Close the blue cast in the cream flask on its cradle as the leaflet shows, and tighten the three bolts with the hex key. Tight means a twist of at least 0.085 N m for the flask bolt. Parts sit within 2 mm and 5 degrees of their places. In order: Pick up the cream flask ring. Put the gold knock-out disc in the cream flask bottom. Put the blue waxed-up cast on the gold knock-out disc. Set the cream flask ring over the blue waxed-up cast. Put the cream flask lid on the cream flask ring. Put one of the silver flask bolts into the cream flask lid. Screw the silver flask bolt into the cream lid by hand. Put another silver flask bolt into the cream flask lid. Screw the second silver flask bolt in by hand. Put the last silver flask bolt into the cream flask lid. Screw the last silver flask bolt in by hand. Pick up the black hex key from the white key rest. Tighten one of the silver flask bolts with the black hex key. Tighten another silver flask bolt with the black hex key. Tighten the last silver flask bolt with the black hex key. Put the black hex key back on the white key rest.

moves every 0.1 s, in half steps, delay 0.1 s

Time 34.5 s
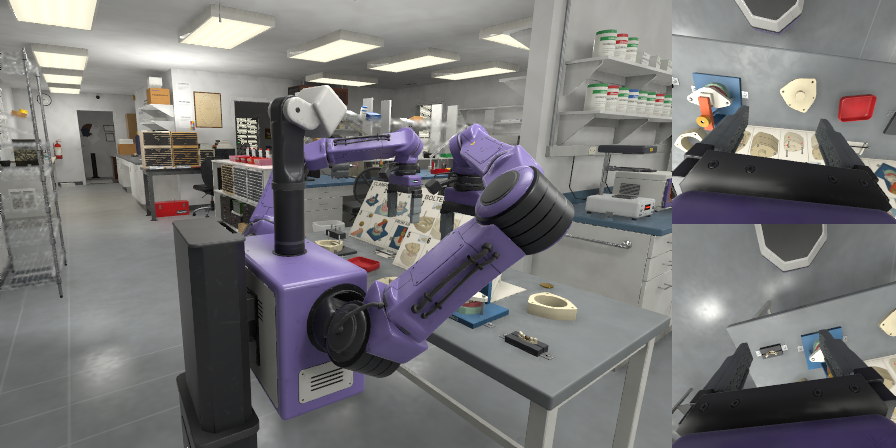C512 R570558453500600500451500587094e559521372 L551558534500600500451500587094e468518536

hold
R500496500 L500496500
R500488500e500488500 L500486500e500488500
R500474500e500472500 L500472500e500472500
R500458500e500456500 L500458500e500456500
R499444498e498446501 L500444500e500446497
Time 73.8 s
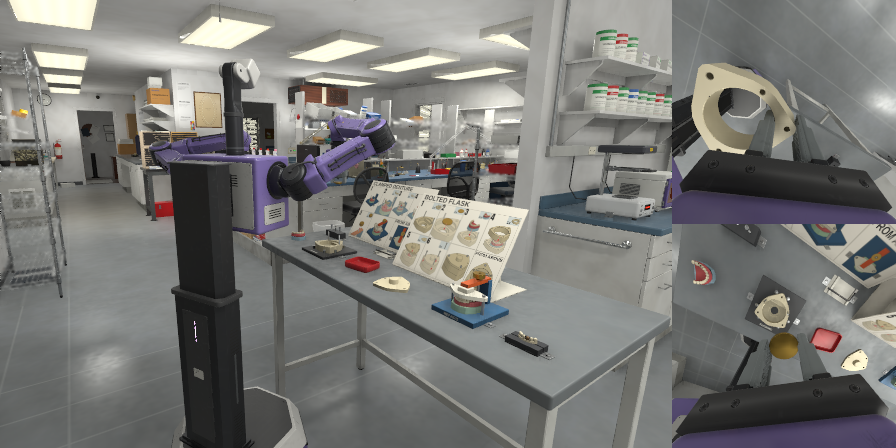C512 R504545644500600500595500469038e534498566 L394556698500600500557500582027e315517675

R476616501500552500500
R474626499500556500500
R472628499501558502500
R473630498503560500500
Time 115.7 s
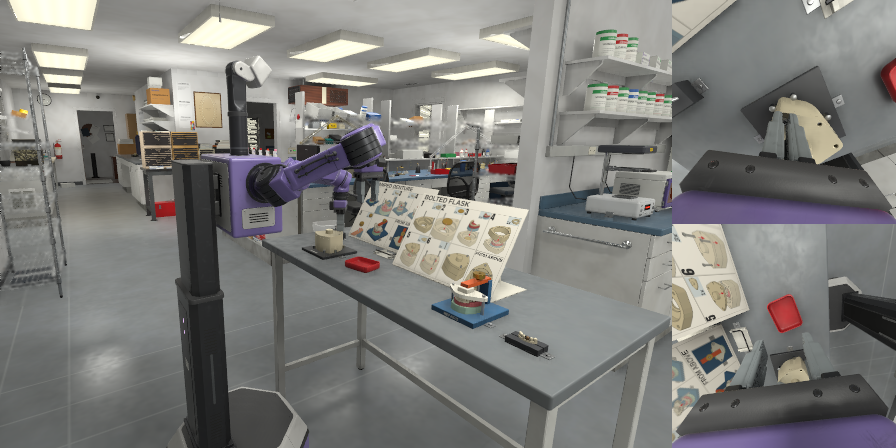C512 R529554589500600500416500446050e516504506 L507595652500600499478499402008e435539696

hold
hold
hold
hold
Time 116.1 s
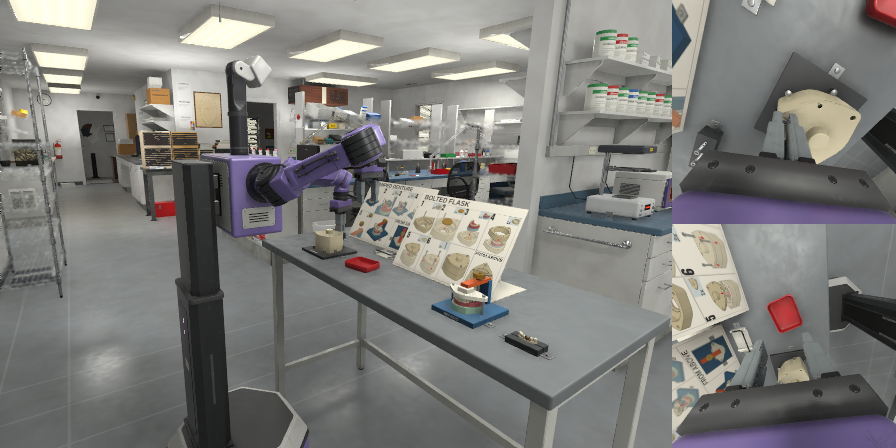C512 R529554589500600500416500446050e516504506 L507595652500600499438499422008e435542696

hold
L499500498500454500510
L499498498502406499509e500474503
L500498500503368500500
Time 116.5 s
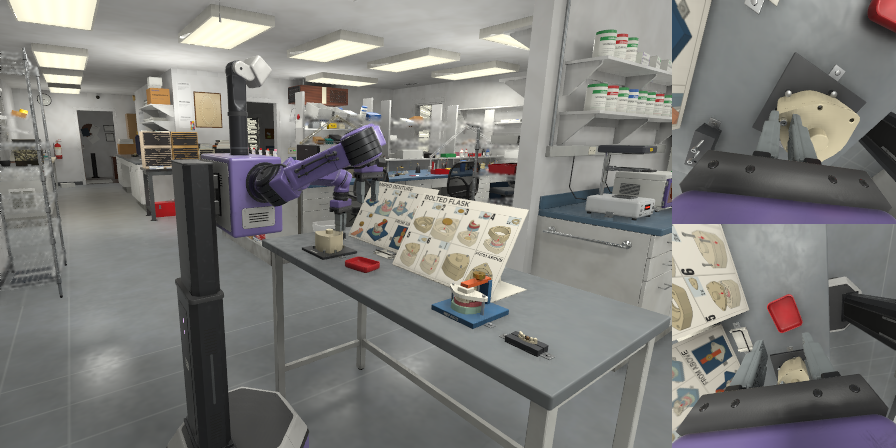C512 R529554589500600500416500446050e516504506 L507596652500600499447499415018e435542696

L498498501503354500500e504460502
L500500503500350500500
L498500501500348500500e503462500
L501498502500348500500
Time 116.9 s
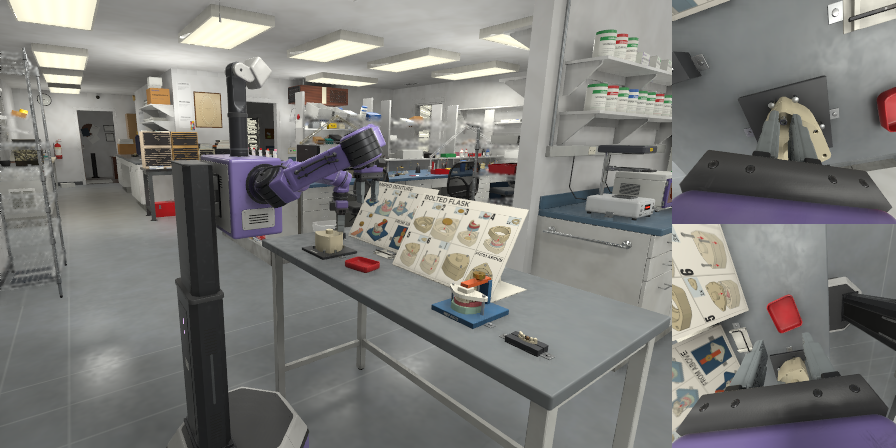C512 R529554589500600500416500446050e516505506 L507596652500600500525500403017e435536696

L500498500500348500500e502456496
L500500500500348500500
L500500500500348500500e502460493
L500498500500348500500
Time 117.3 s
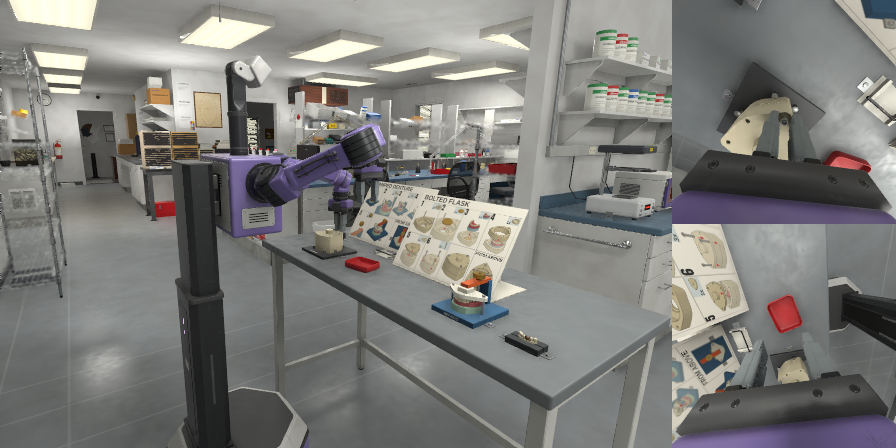C512 R529554589500600500416500446050e516504506 L507595652500600500590500456017e436528696

L500500500500348500500e503460490
L500498500500350500500
L500500500500350500500e505460486
L500498500500348500500
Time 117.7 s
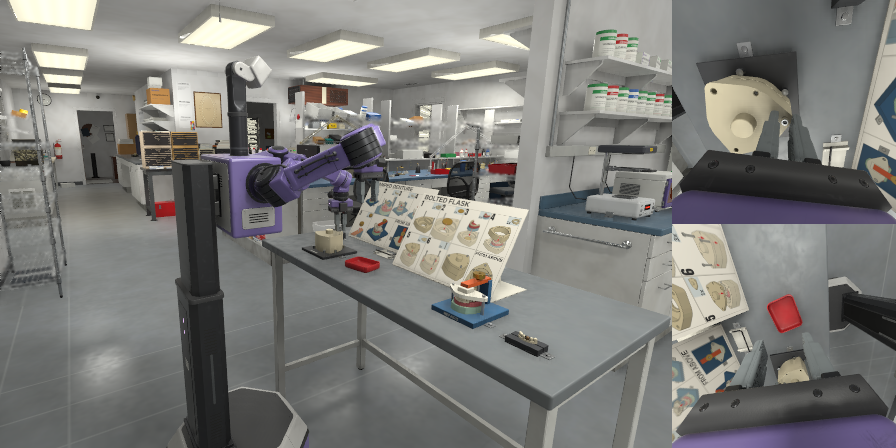C512 R529554589500600500416500446050e516504506 L507595652500600500592500539017e436521694

L498500501500348500500e504456482
L498500501500348500500
L498500501500348500500e505454476
L500498500500348500500
